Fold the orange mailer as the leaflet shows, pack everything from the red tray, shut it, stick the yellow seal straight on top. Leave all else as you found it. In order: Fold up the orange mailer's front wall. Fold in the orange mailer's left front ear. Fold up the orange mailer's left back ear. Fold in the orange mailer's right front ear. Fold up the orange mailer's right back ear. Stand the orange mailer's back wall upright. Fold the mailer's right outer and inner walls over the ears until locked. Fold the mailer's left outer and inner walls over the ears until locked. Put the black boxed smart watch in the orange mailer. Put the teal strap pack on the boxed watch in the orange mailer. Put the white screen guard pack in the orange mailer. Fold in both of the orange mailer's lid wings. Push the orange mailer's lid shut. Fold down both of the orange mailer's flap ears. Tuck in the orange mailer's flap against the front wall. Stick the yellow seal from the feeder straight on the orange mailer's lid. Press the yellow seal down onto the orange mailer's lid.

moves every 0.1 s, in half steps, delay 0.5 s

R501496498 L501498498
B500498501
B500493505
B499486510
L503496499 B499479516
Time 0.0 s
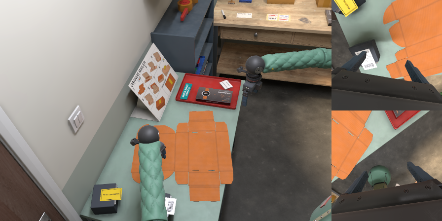C546 R578773529500600500562500579110e702737547 L456777435500600500562500579110e477740311

B499472520
B498464525
R503500502 B498459529
B498452535
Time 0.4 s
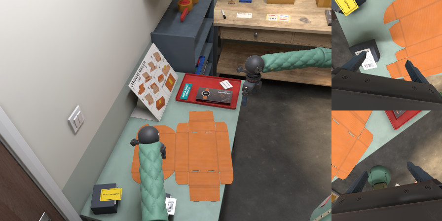C546 R577773530500600500561500579110e701737550 L456777433500600500561500580110e480740311

B498448538
B498444540
B498439543
B498437544
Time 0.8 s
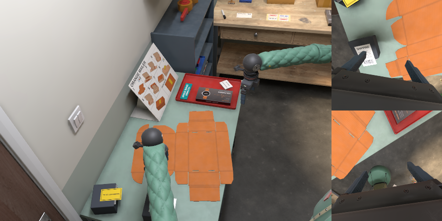C546 R576773534500600500556500583110e699737559 L460777431500600500556500583110e489740310

B499435547
B499434548
B498432549
B498434547
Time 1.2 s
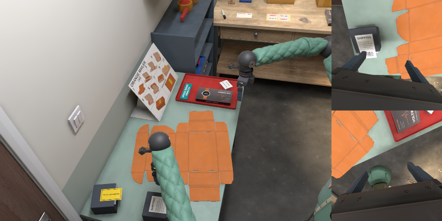C546 R570773542500600500545500589110e688738585 L469777425500600500545500589110e515740308

B498433548
B498437545
B498440543
B499442541
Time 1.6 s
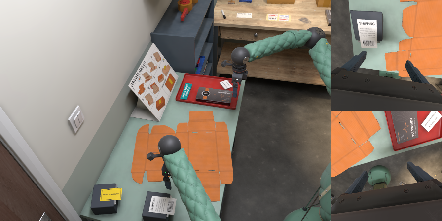C546 R563773550500600500532500595110e673738609 L479777421500600500532500595110e541740311

B499447538
R502496497 B498451535
B498459529
B499463526
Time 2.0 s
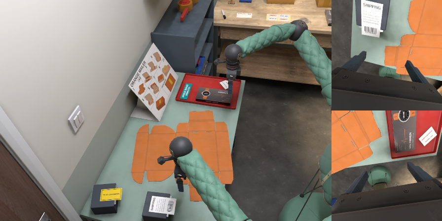C546 R556773557500600500521500598110e661738625 L489777418500600500520500598110e560740315

B499470522
B499478516
B499485511
B499492506
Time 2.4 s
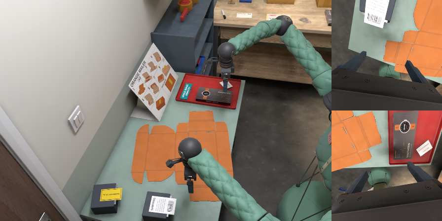C546 R549773562500600500510500600110e645738641 L497777416500600500510500600110e579740322

hold
hold
hold
hold
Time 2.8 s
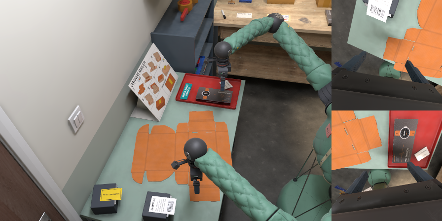C546 R546773564500600500504500600110e636737650 L502777416500600500504500600110e591741327

hold
hold
hold
R500500493501500498500 L505500503500496500500
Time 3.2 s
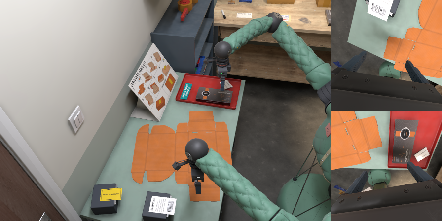C546 R545773563500600500503500600110e634737651 L502777415500600500503500600110e593740328

R485512466501500491500 L521512536502480501500
R469528435499500483500 L538524569502462501497
R461536416499500478500e401482432 L547532586502452501500e478496529
R461536416500500477500e402484426 L548532587502450501496e476492532
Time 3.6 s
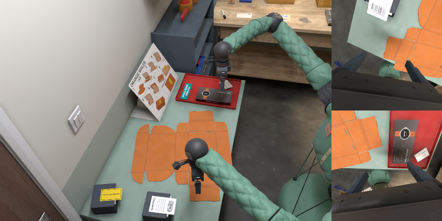C546 R545773564500600500503500600110e634738651 L502777415500600500503500600110e592740328

R461532416499500478500e403492421 L553528587502448504500e475492534
R463534417499500478500e405502420 L553528587502450504500e471494536
R463534417499502478500e405508418 L552528589503450502500e469494544
R461536416499502478500e406512411 L549530590503450502497e467492548
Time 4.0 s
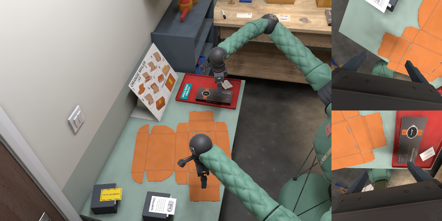C546 R539778553511599500504500600110e622735643 L508782427500600501480499598107e590740331

R462534419499500478500e411518412 L547532586503450502500e467492552
R461534416499500478500e414524407 L549530590503450502500e464492556
R461534416499500478500e416530403 L551530591503448502500e463492562
R462534419499500478500e421536402 L550530588503450502496e464492565
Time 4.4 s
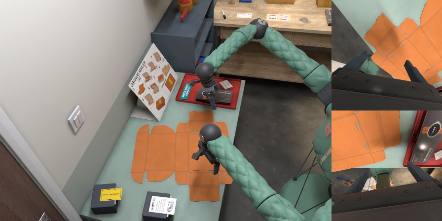C546 R531786535528596499504500600110e603733627 L519789446497600501445498584105e586737337

R462532419499500478500e425540399 L550530588502450501500e465490570
R462532419499500478500e428544394 L548530587502450501500e465490575
R460536418499500478500e430550391 L549532590503450502500e465492579
R463542425500502481500e439556396 L544538582503452502500e466498577
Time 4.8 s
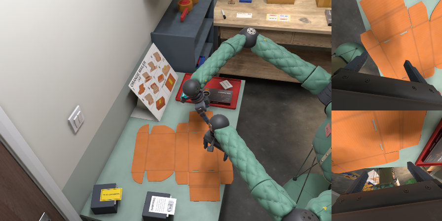C546 R523793520541591498504500600110e591735614 L528795463496600501422496562102e582734345

R473562440499502486500e449562414 L530560567503462502500e465516570
R484574465499500490500e462564438 L508576545502476501497
R494566483e477554465 L497566521502488501497
R499548495e485542479 L493546508502496501497
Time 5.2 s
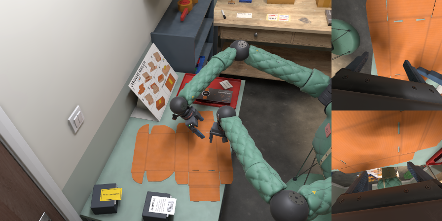C546 R513801501558582498504500600110e573744589 L539803483494600500403494525098e574729363

R503524499e493526489 L497522501
R504508500 L500508500500500500500
hold
hold
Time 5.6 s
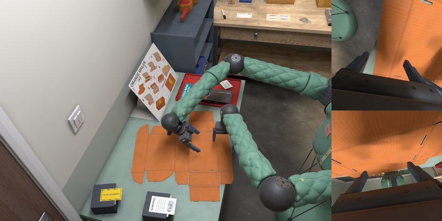C546 R508814492565576497505500600110e567751579 L542816494493600500400493505098e570730373

hold
hold
R503498499
R504496500 L503494499
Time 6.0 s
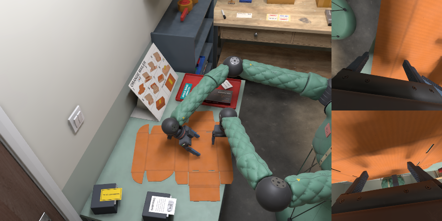C546 R509819492564577497505500600110e566755578 L541821494493600500400493504095e568733374

R504494500
hold
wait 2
R502510501 L498508499
R502522501 L496518500
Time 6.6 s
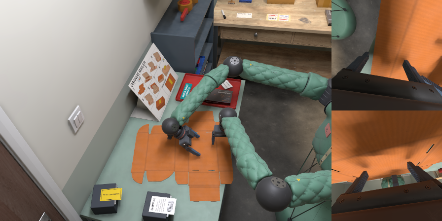C546 R509819492564577497505500600110e566755578 L541820494493600500400493505095e568733374

R504528500 L495518501
R508526498 L495512501
R510518499 L486504501
L478500501
L479500499
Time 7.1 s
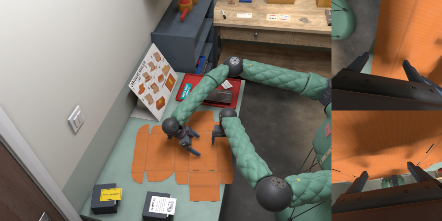C546 R509821492564577497505500600110e566757579 L540822494493600500400493505095e567735374

L481498500501500503497
L484492500
R510518499 L487488499
L488482500
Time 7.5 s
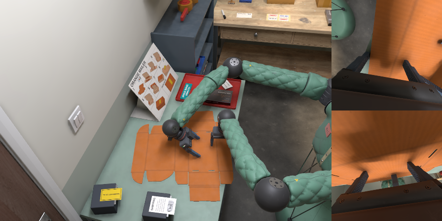C546 R509823492564577497505500600110e565758578 L538824494493600500400493505098e566736375

L489478498500500504506
L488478500
L487478499
L487476499500498507500
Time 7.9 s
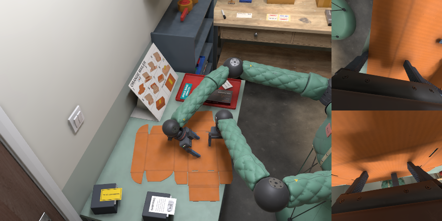C546 R509823492564577497505500600110e565758578 L537824494495600500400495505100e566737375

L488476497
L501490498500500507500
L517506499e500500500
L523524497501500503500e496510502
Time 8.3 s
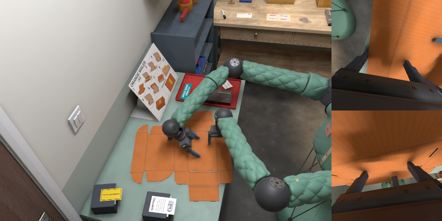C546 R508823492564577497504500600110e565758578 L536821494495600500400495505100e567736375

L519532500501500498500
L501524498
L486506501
L486488501500500504500
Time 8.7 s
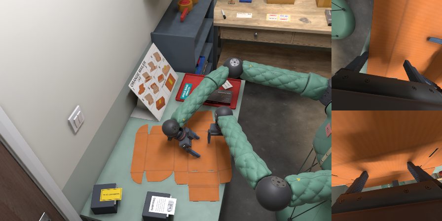C546 R508823492564577497504500600110e565758578 L536819494492600500400492505096e567734375

L495476501499500513488
L500460500501500526500
L504450500503500534472
L497440501504500540500e523448497
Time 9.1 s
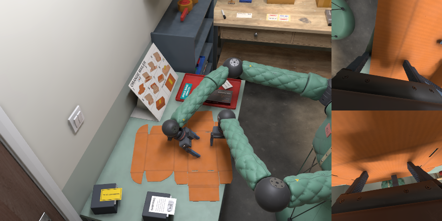C546 R508823492564577497504500600110e565758578 L538824494493600500400493505097e566736375

L486440501501500540488
L473444502501500538500
L457456502503500534500
L443468501503500523500
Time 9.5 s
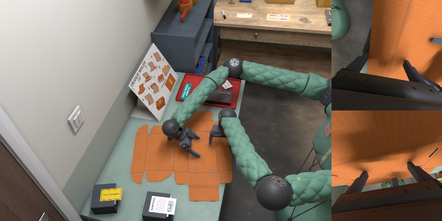C546 R508823492564577497504500600110e565758578 L538821494484599500401484505091e568732375

L435482503e494508510
L428500504
L426516503
L436534502
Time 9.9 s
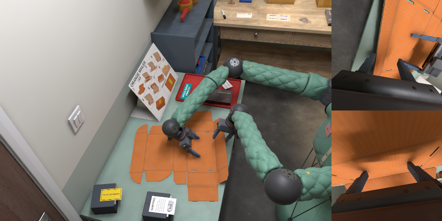C546 R508823492564577497504500600110e565758578 L534808494456590502410456505062e574720374

L451542501
L467546501
L479546499e481532517
L484546500
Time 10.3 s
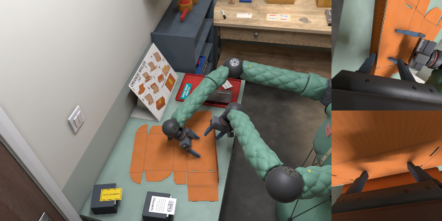C546 R508823492564577497504500600110e565758578 L523806495451587503413451504061e573721376

L488536500
L503506499499500497500
R508518498501500498500 L522476499499500490500
L548460498499500483500
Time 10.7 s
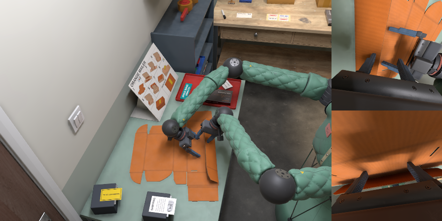C546 R508823492564577497505500600110e565758578 L513812495451587503413451504060e570726377

L569458497499500474500
L579474496499500471500e503498490
L579488496500500472500e500504493
L555496498500500481500
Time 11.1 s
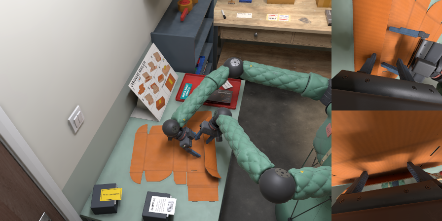C546 R509823492564577497505500600110e565758578 L512813495453588502412453504059e569727378

L529498499500500488500
L513500498
L505498499
hold
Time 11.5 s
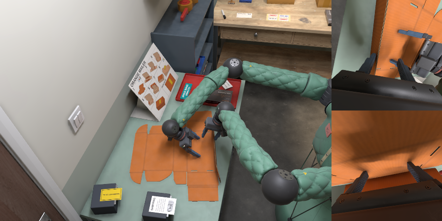C546 R509823492565576497505500600110e565758578 L524807495468595501405468505060e571724375

hold
L518488462499500497461
L533478424500500493460
L539478402501500494460e537506410
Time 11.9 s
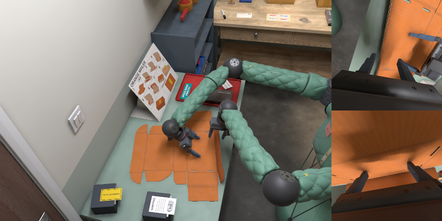C546 R509823492565576497505500600110e565758578 L532807494477597501403477505060e572724374

L541488401500500496464
L537500406500500500500
L533512406499498502500
L525530408500498504500e540528421
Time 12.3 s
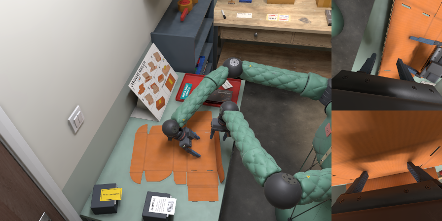C546 R509823492565576497505500600110e565758578 L534805489479598501402479505046e573724371

L513544415499500506500
L500558421499500506500
L487564427500500504500
L466556436e514542462
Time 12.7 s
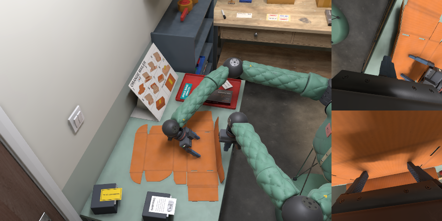C546 R509823492564576497505500600110e565758578 L542804469480598502402480505000e582725351

L445538444
L442518465
L449506484
L447498499499500495500
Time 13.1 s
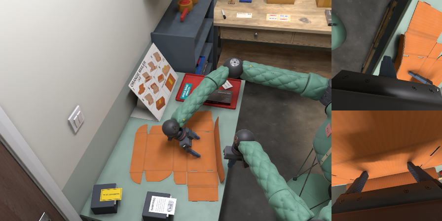C546 R509823492564576497505500600110e565758578 L543814451476597501403476504000e591732335

L444496511499500490500
L442496531500500481500
L445496549498500476500e438504577
L458494566498500476500e433504588
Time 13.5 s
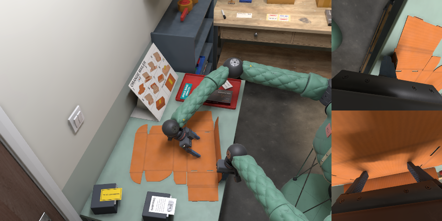C546 R509823492564576497505500600110e565758578 L533822441476597501403476504000e593739328

L479494574499500478500e439506587
L501496573499500486500e454506570
L519498570e465502558
L535500558
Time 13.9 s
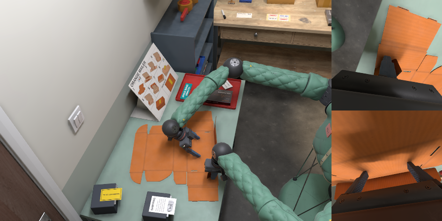C546 R509823492564576497505500600110e565758578 L521822445486599501401486505000e588740334

L542500543
L531498526
L512496507
L486492485
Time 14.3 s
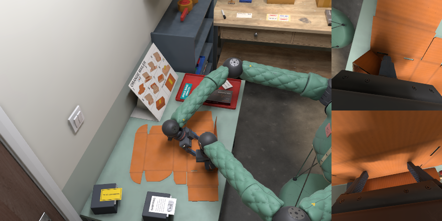C546 R509823492565576497505500600110e565758578 L518821461500600500400500505000e575739352

L468484467
L467468450
R507514500 L479450438e523492465
R498492499 L499436434
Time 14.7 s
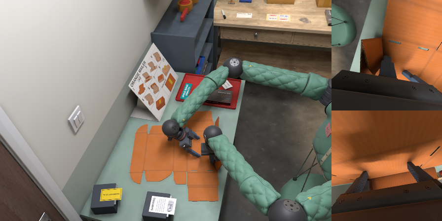C546 R509823492564576497505500600110e565758578 L524821467500600500400500505000e574738355

R490472501e494494478 L515430439
R490468501 L521438457
R495480504501500503495 L516448473500504500500
R490494513500500512500 L490476482498528499500
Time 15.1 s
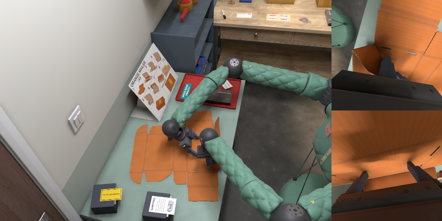C546 R509823492565576497505500600110e565758578 L518816458500600500400500505000e578737349

R479498520500500523490 L457502482498556499500e481524512
R472498523501500529500 L442518480498570499500
R473498521501500529494 L443518478498570499500
R472494523500500531500 L443516478498572499500
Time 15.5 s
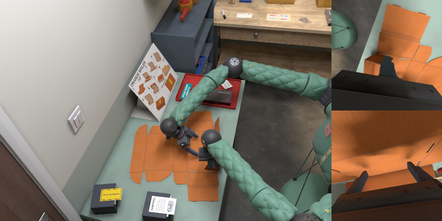C546 R507819492564576497505499600110e566756577 L520804448500600500400500505000e585733341

R474494524500500531495e508486514 L443514478497572501500
R474494524500500531500e507484511 L441516479497574501500
R472494523501500529495 L441516479497572501500
R472496523501500529500 L442516480498570499500e472530528
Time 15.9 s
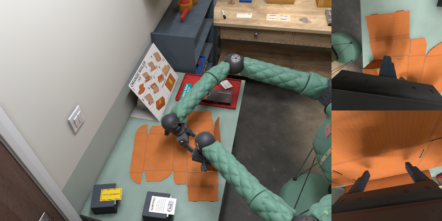C546 R502819495552586498505499600094e567753580 L511805444501600500410501543000e584736341

R472496523501500529495 L442520480498570499500e474528529
R471494525500500531500 L442526480497572501500
R473498521501500529497 L448534481497564501500
R478510517502500524500 L468538488498542499500
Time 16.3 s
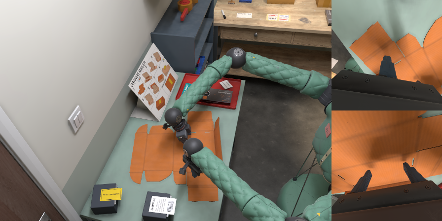C546 R495818501530596499505500600084e571746587 L497809438500600498450502586000e579744343

R485520514500500519500 L489536496
R492518509 L502524501499504502500
R497508505500500504500 L503510502
hold
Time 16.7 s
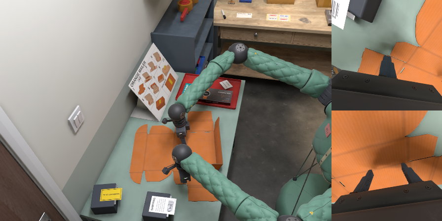C546 R489818505509600500505499600076e575743592 L485815434500600497497503600000e575749347

hold
hold
hold
R503506499 L500508507
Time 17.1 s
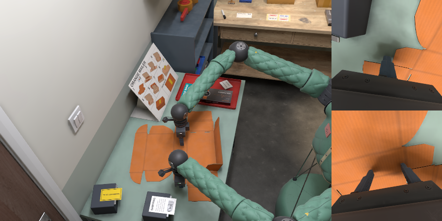C546 R486822507501600500505500600076e576743595 L483821433500600496505504600000e574753347

R502514497 L500518512
R501520498 L500520512
R502516501 L502512508
R503510502 L504504509
L503498514
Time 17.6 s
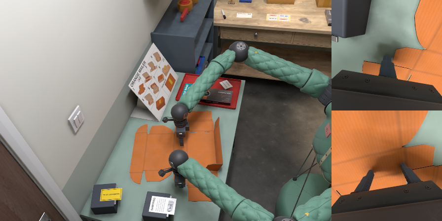C546 R486822507500600500505500600076e576744595 L483821433500600496505504600000e574753347

hold
L502494508502500501500
L500490507504500500500
L500484507505500499500
